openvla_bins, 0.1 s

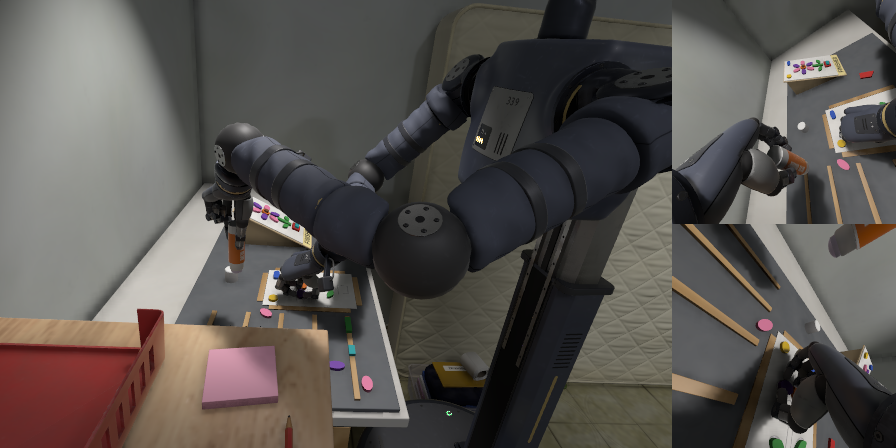R -84 167 900, 2 74 68, -98 -11 15, 6, tips 18 30 106, 18 60 108, 7 44 69, -10 41 61, -22 40 56. L -185 26 730, -9 91 40, 43 40 -81, 22, tips 15 -30 124, 23 -67 126, 6 -67 125, -10 -43 56, -22 -42 51. Base. Camera 531, 9 -91 -40

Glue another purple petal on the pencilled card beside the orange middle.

128 127 128 128 128 128 21 128 127 128 128 129 128 128 128 128 128 128 128 128 128 128 128 128 128 128 128 128 18 128 128 128 128 128 128 128 128 128 128 128 128 128 128 128 128 128 128
